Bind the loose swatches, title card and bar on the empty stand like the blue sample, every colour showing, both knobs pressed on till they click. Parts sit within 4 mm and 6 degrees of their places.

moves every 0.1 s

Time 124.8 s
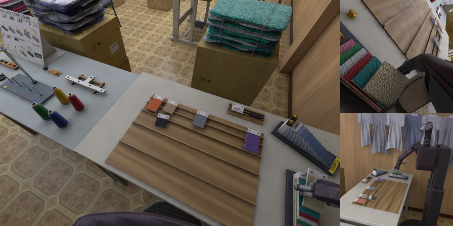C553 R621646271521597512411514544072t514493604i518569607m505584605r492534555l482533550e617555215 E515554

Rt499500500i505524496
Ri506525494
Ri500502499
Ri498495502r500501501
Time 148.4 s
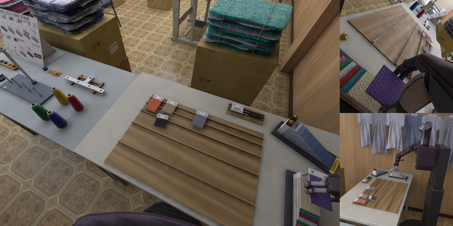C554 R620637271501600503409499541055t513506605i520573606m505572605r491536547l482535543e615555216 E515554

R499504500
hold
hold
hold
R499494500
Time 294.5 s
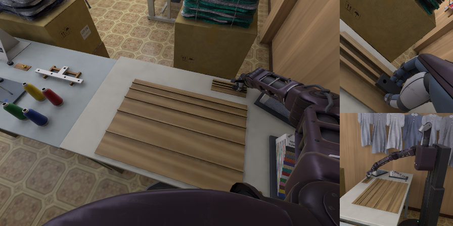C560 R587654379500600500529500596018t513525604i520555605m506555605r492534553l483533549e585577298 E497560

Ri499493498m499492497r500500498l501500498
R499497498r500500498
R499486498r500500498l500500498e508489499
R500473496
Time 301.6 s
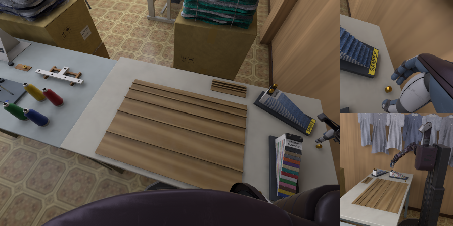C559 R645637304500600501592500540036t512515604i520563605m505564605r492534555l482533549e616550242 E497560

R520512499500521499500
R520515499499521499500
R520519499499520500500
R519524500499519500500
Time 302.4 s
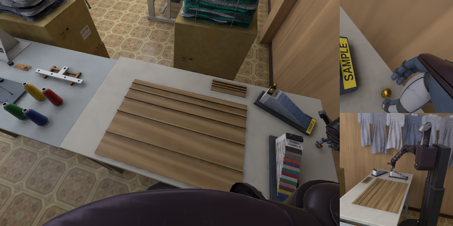C560 R658652303500600500600500497036t512515604i520563605m505564605r492534555l482533550e613558263 E497560

R499500499500500500500
hold
R499499500
hold
R499502500t500505500i500496500m500495500
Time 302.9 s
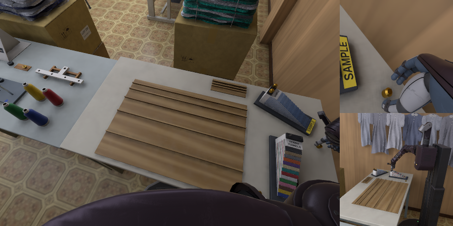C559 R658653303500600501600500497036t512515604i520563605m505564605r492534555l482533550e613559263 E497560

R500507499
R500510499t500505500m500495500
R499510499t500504500i500496500m500495500
R499506499t500504500m500495500
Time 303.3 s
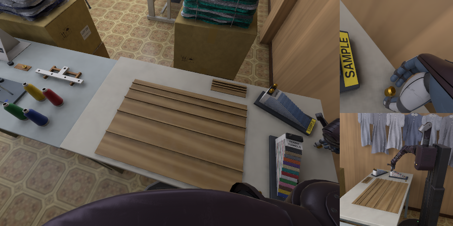C560 R658656303500600501600500497025t512521604i519559605m505558605r492534555l482533550e612561265 E497560

Rt500504500i500496500m500495500
Rt500504500i500496500m500495500
Rt500504500m500495500
Rt500504500i500496500m500495500
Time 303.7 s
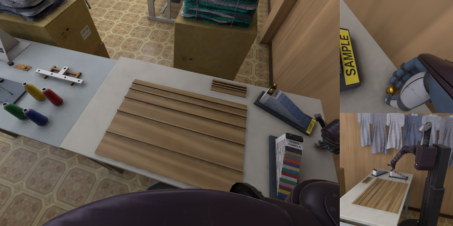C559 R658657303500600500600500497015t512525604i520554605m505551605r492534555l482533550e611561266 E497560

Rt500504500i500496500m500495500
Rt500499500m500499500
Ri500496500m500500499
Ri500496500
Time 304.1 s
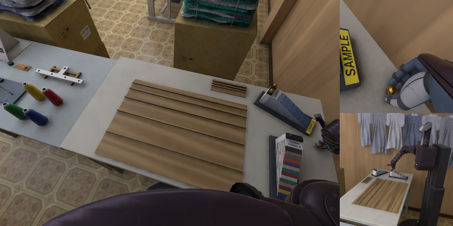C559 R658657303500600500600500497013t513525605i520550605m505550606r492534555l482533550e611561266 E497560

Ri500496500
Rt500506499i500499500m500498500
Rt501512497i499498499m500496499r500500499l500501498
Rt501511497r500500497l501500498
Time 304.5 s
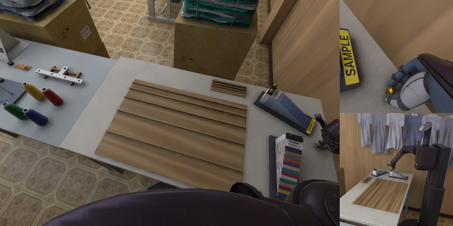C559 R658657303500600500600500497011t512526605i520549606m505549605r492534555l482533550e611561266 E497560

R499500500i499496498m500496498l501500498
Rt501510497i499494497m500495497l501500498
R498494500t501511497m500494497r500500498
R497482500500499500500r500500498l500500498
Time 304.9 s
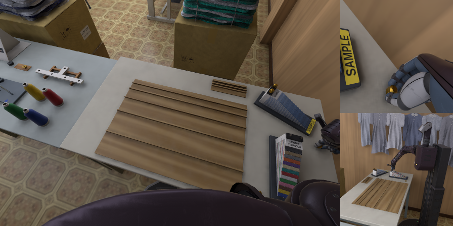C560 R658656303500600500600500497009t512527604i519549605m505549605r492534552l483533547e612561265 E497560

R493470500500494500500r500500498l500500498
R486462500500488500500r500500498
R480464500500483500500t502514495i499494498m500494497r500500498l500501498
R478470501500481500500t502515495i499493498m499493497r500501498
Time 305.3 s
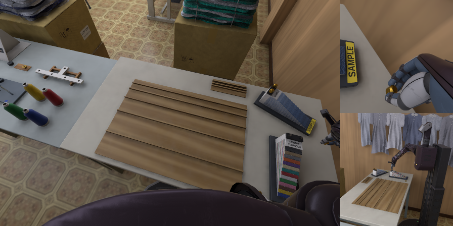C559 R653644303500600500599500510009t513527604i520549605m505549605r492533550l482533545e615553253 E497560

R477477502500480500500t502517494i499492498m499492497
R477481502500479500500i499492497m499492496r500501499l500501499
R477484502500479500500r500501499
R478486502500480501500l500501499e499495478
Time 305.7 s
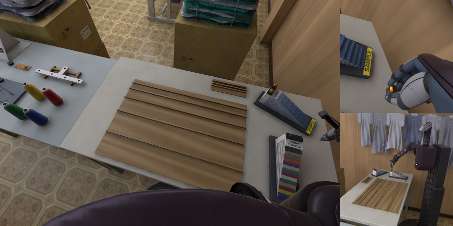C559 R645636304501600500593499538008t513528604i520548605m504548605r492535548l482535543e616549242 E497560

R478489501500481501500e499496481
R478490501500480501500t501514495i498494498m501493497r500501499e499497482
R477491502500480500500t501515495i498493498
R477492502500480500500
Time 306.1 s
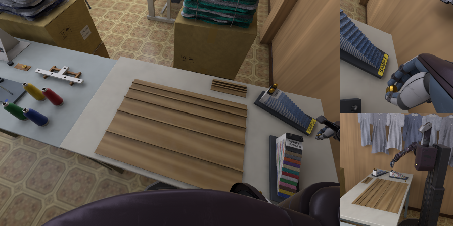C559 R636631305500600500579500561008t513528604i520548605m505549605r492536547l482535543e616547235 E497560

R477493502500480500500t500510497i498495498m500494497
R478494501500480501500m499494497
R478495502500480501500
R478496502501481500500
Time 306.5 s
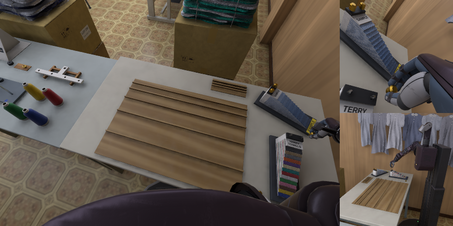C559 R628629305500600500559500580009t513527604i519549605m505548605r492536547l482535543e616545232 E497560

R477498502501480500500
R477499502500480500500
R480502501500483501500
R484505501500487501500
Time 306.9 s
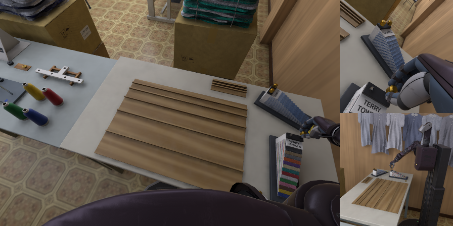C559 R620628306500600500537500593009t513527604i519549605m505548605r492536547l482535543e615543231 E497560

R490505501500492500500
R495503500500496500500
hold
R499500500
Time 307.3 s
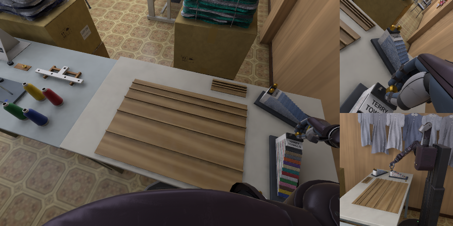C559 R617630306499600501529500596009t513527604i519549605m505548605r492536547l482535543e615543232 E497560

hold
R498500501
R495500502501500501500t499511497
R491500504503500502500
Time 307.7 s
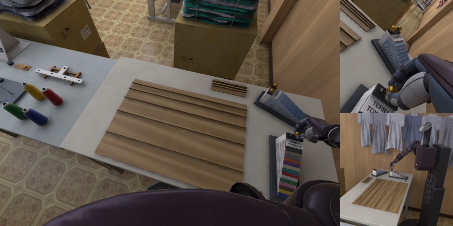C559 R616630306498600502529499596009t513527604i519549605m505548605r492536547l482535543e615543232 E497560

R491501504
R494502503502500501500
R497504501
R499505501
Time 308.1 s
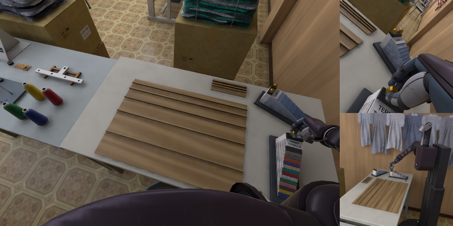C559 R614631307497600504529497596009t512527604i519549605m505548605r492536547l482535543e616545232 E497560

R499505500
R499505500
hold
hold
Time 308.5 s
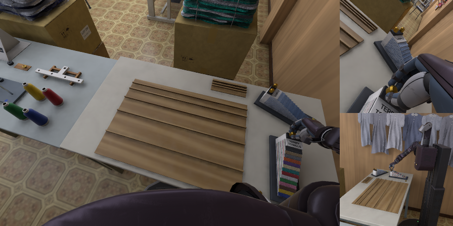C559 R614633307497600504529497596009t512527605i519548605m505548605r492536547l482535543e616546233 E497560

hold
R499502501t500514495i499494498m500493497
R499504501t501522491i499490496m500490495
R499506501t501524490i498489496m500489495
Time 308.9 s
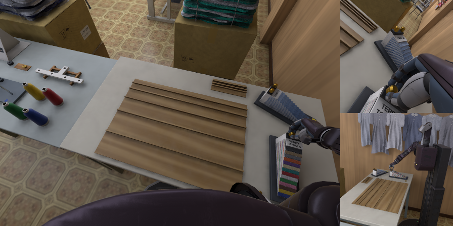C559 R614634307497600504529497596008t512528604i520548605m505548605r492536547l482535543e616546233 E497560

R499506500t502525489i498488495m500488494
R499508501t503528486i497487494m499486492
R499509501t504531484i497485493m499484491
Rt505532483m498484491
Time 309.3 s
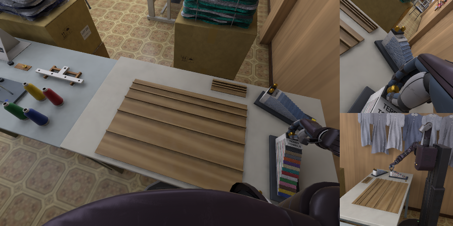C559 R615635308497600505529496596006t510529604i518547604m504548604r492536547l482535543e616547234 E497560

hold
Ri500485493m501485492
hold
hold
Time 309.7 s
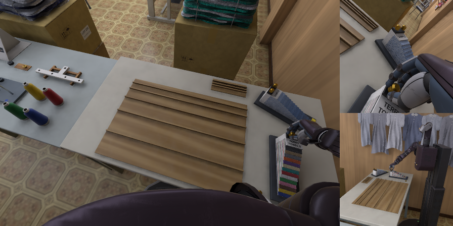C559 R615635308497600504529497596003t511530603i524543603m504547603r492536547l482535543e616547235 E497560

Ri494490496
R499504502
R499503502
R500501502t507531483i496487493
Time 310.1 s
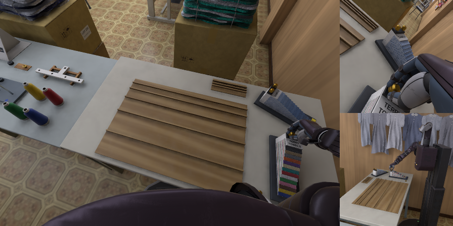C559 R615635308497600504529497596005t510530603i520546604m504548604r492536547l482535543e616547235 E497560

R500499502
R500497502
R499497502
R499497502
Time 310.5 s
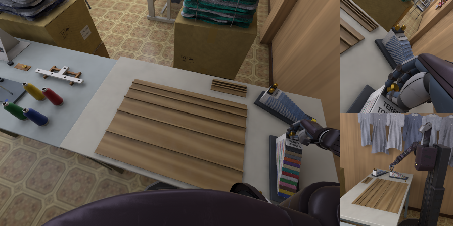C559 R614635307497600504530497596003t512530603i524544603m504547604r492536547l482535543e616547233 E497560

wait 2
R499499502t503517493i495494497m500492496
R499500502t499500500i500499500m500499500
Rt500498500i501502500m500502500
R499498502t500497500i502503500m500504500
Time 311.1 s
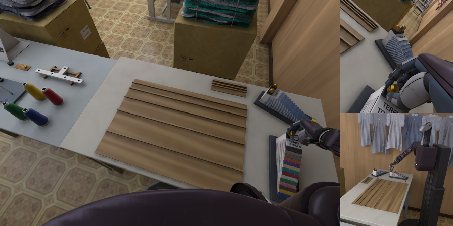C559 R615635307497600504529497596007t511527604i524545604m504548604r492536547l482535543e616547234 E497560

R499488501t501491500i502512500m500511500r500500501l500500501
R498479500t501486500i501516501m500515501r500497503l500500503
R496479497500497499500i498514501m501511501r500498505l500499503
R494485494500492499500t501495500i496508501r500499503l501498505
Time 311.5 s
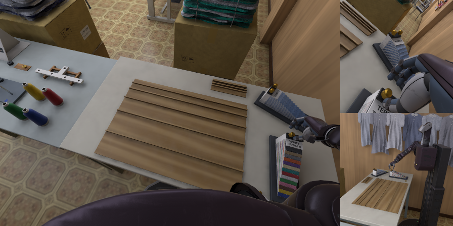C559 R614629307497600504528497596034t512515604i525560605m505562605r492534550l482535545e615543231 E497560

R491492488499487499500r500500502
R487497482499483499500i497502500r500500502l500499502
R481501474499481499500i498501500l500500502
R478503471499481499500r500500502
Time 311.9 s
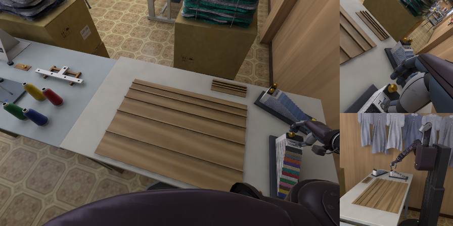C559 R609627300498600503507498600037t513514604i521563605m505563605r492534553l482533549e614538227 E497560

R484502479499487499500
R493501491r500500502
R498501499
hold
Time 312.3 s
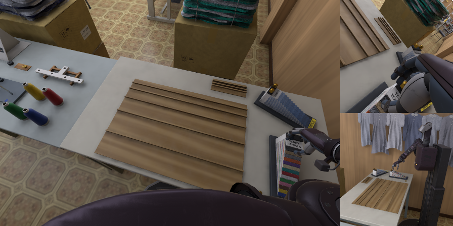C559 R606627294499600502496498600037t513514604i520564605m505563605r492534555l482533550e614536225 E497560

hold
hold
Re501495506
hold
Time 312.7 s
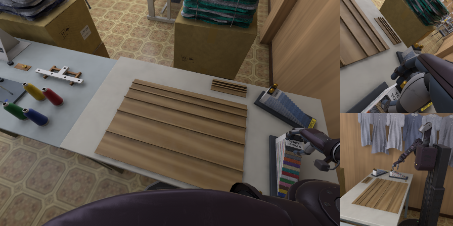C559 R606628295499600502496498600037t513514604i520564605m505563605r492534555l482533550e614535226 E497560

Re501492510
hold
Re500493510
hold
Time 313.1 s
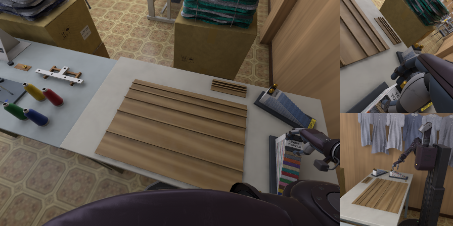C559 R606628295499600502496498600037t513514604i520564605m505563605r492534555l482533550e614533229 E497560

Re500493510
hold
Re500493511
hold
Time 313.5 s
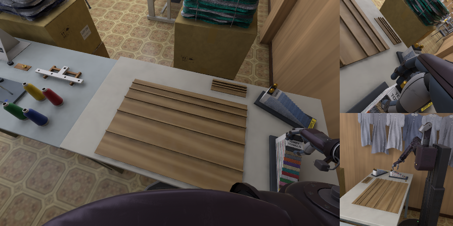C559 R606628295499600502496498600037t513514604i520564605m505563605r492534555l482533550e614530233 E497560

Re500493513
Re500492513
R498500500e499491516
R489503488499496500500e499494506
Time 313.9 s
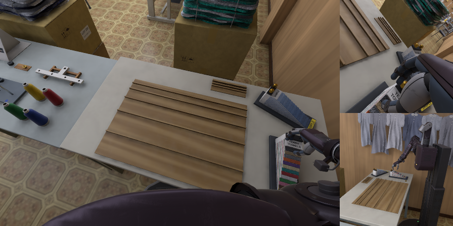C559 R606628294499600502496498600037t513514604i520564605m505563605r492534555l482533550e614527238 E497560

R477507470499490499500e499498494
R469512457499488499500e500502490
R466516452499489499500e501506494
R466520454499493500500e503512502
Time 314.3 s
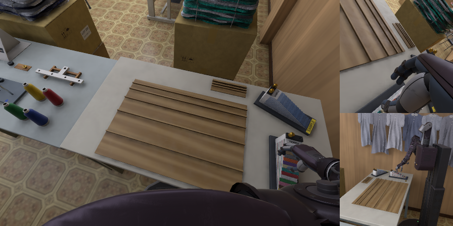C559 R596632280500600500482500598037t513514604i520564605m505563605r492534555l482533550e613527236 E497560

R467523456499495500500
R470529460
R473535462
R480535472500499500500
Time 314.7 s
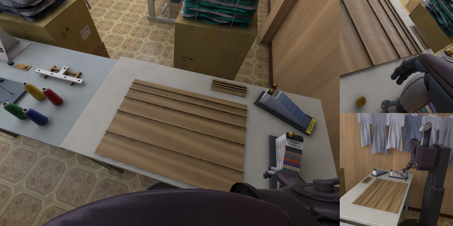C559 R584643263500600500478500598037t513514604i520564605m505563605r492534555l482533550e616538241 E497560

R488531484
R494521494
hold
hold
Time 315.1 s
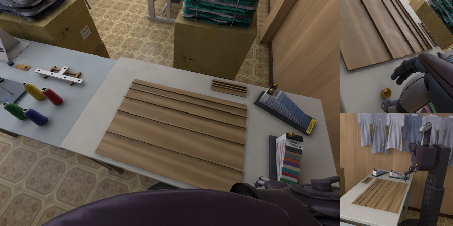C559 R581652259500600500477500597037t513514604i520564605m505563605r492534555l482533550e616549244 E497560

hold
R500505500t500504500i500496500m500495500
R500510500
R499512500t500504500i500496500m500495500
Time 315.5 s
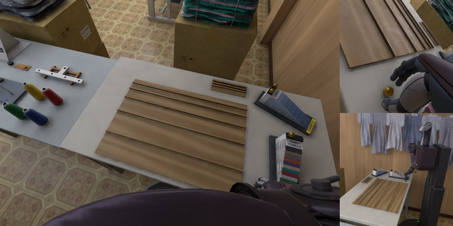C559 R581655259500600500477500597030t513517604i520560605m505559605r492534555l482533550e616551245 E497560

R499509501t500503500i500496500m500495500
Rt500503500i500496500m500495500
Rt500503500i500496500m500495500
Rt499503500i500496500m500495500
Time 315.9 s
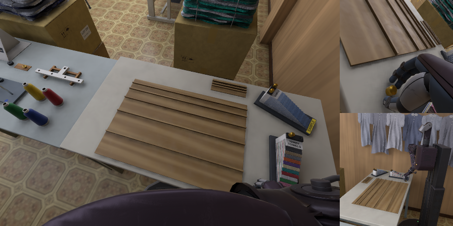C559 R581657259500600500477500597022t513521604i520556605m505553605r492534555l482533550e616553246 E497560

R500500500t499503500i500496500m500495500
Rt500503500i500496500m500495500
Rt500498500i500496500m500495500
Ri500496500m500495500
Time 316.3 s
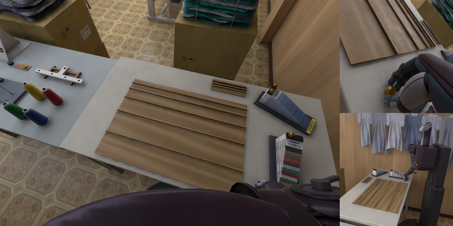C559 R582657259500600500477500597015t513522604i520551605m505547605r492534555l482533550e616553246 E497560

Ri499496500m500495500
Ri499496500m500495500
Ri500496500
Ri500496500
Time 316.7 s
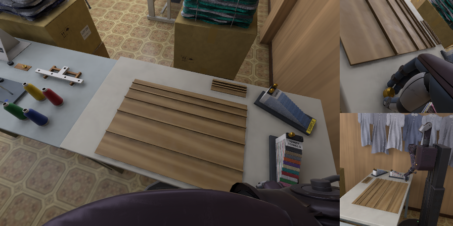C559 R582657259500600500477500597013t512519604i520546605m506543606r492534555l482533550e616553246 E497560

Ri500495500m500499499
Rt500505500i500499500m500498499
R499494501t501510499i499498499m499496498r500500499l500500499
R500484502500501500500t501514497i499497497m499494497r500500497l500500498
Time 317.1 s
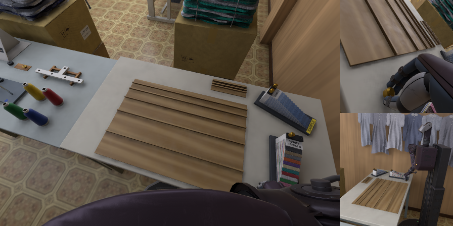C559 R582655259500600500478500597010t513521604i520545606m505542605r492534555l482533549e616553245 E497560

R506473507500504500500t501513497i498495497l501500498
R513464515500507500500t501513497i498492497m499492497l501500498
R522461523500511500500r500500498l501500498
R528465529500514501500m500494498r500500498l500500498
